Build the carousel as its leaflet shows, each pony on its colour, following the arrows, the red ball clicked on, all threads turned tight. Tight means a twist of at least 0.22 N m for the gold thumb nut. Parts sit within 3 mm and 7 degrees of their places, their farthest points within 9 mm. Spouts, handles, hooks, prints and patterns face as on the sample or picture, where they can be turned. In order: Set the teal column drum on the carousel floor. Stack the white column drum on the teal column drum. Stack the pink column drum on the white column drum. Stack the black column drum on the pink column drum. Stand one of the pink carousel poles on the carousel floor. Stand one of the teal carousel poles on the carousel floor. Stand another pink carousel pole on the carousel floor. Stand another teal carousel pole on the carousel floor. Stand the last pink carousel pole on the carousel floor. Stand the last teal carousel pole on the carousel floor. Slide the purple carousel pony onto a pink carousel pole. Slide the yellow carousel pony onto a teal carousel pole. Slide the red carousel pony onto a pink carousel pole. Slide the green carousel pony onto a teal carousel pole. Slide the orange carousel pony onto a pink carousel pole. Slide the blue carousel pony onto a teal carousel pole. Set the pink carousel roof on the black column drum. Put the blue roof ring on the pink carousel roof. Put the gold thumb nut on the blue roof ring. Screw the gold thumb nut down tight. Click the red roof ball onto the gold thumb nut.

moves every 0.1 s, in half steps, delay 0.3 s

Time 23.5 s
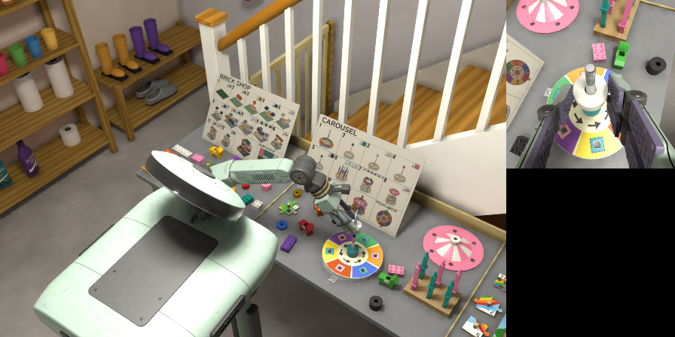C542 R555817534561576480468501405039e435802570

R500554500
R500538500
R500522500
R500510500
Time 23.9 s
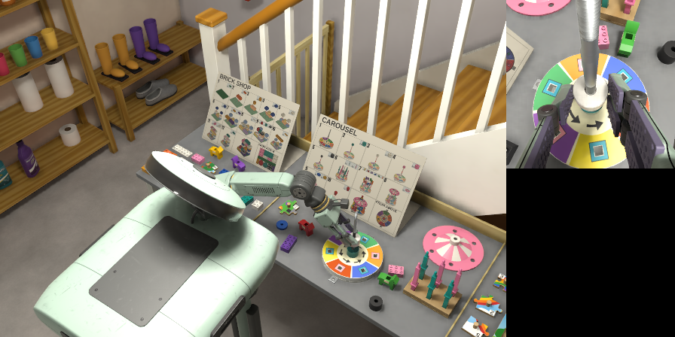C542 R555832534561576480468501405039e433810570

hold
hold
R500502500498500502513
hold
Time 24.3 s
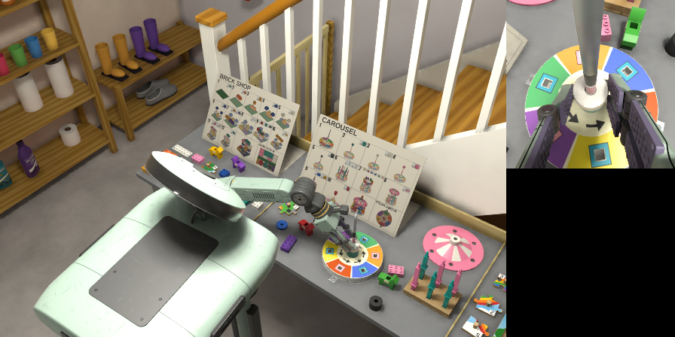C542 R555836534561576480468501405039e433812569

R500500500500500500500
hold
hold
hold
